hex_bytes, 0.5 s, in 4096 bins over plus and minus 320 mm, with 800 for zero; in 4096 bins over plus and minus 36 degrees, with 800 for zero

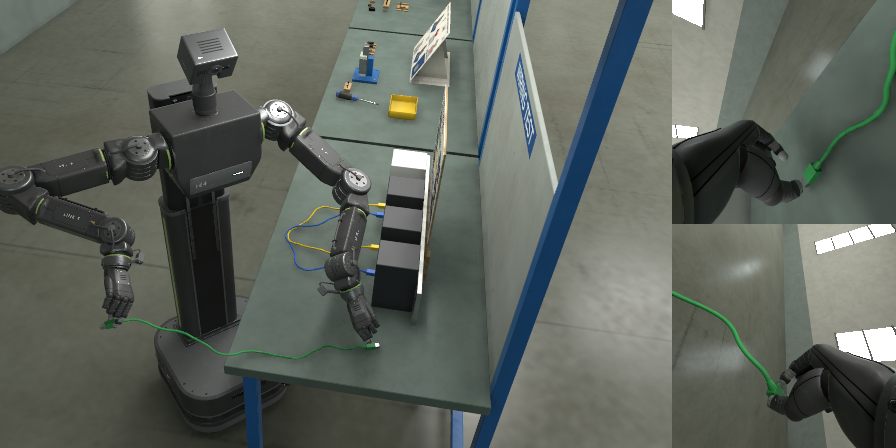R -457 1089 975, -35 79 -50, 65 -17 -74, 4, tips 15 28 105, 16 51 106, 5 38 53, -8 36 47, -18 35 43. L 150 1273 1121, 43 90 7, -15 0 99, 17, tips 13 -18 104, 13 -60 105, 5 -36 62, -8 -34 55, -18 -33 50. Base. Camera 1329, 3 62 78, 100 -5 0

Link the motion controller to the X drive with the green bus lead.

800800800800800800FFF800800800800800800800800800800800800800800800804800811800800800C85800800800800800800800800800800800800800800800800800800
